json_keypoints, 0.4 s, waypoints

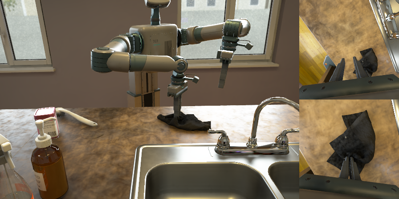R 550 -233 1033, 0 -1 -100, 41 -91 0, 5. L 654 -46 1184, -8 -6 -100, 55 -84 1, 33. Camera 1354 -935 1541, -77 52 -37, 57 82 -3
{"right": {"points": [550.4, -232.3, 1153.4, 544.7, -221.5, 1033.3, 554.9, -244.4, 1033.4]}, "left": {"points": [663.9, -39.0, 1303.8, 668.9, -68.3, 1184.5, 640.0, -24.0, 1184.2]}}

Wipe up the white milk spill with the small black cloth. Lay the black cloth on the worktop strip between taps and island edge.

{"right": {"points": [550.7, -229.6, 1152.2, 546.4, -220.4, 1032.2, 554.6, -238.7, 1032.2]}, "left": {"points": [664.5, -40.2, 1302.7, 670.3, -69.5, 1183.5, 641.3, -25.4, 1183.0]}}
